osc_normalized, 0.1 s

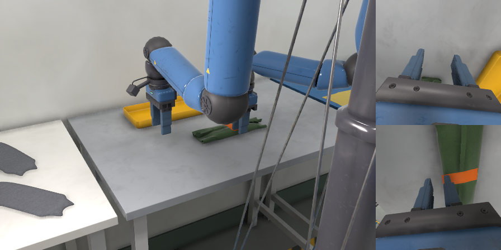R 359 -37 35, 0 0 -100, 100 -2 0, 24. L 411 213 80, 0 0 -100, 100 -3 0, 56. Base. Camera -506 643 574, 78 -44 -44, -49 -87 0

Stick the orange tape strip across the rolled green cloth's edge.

[0.001, 0.000, -0.018, 0.000, 0.000, 0.000, 0.48, 0.000, 0.000, 0.000, 0.000, 0.000, 0.000, -0.20, 0.000, 0.000, 0.000]
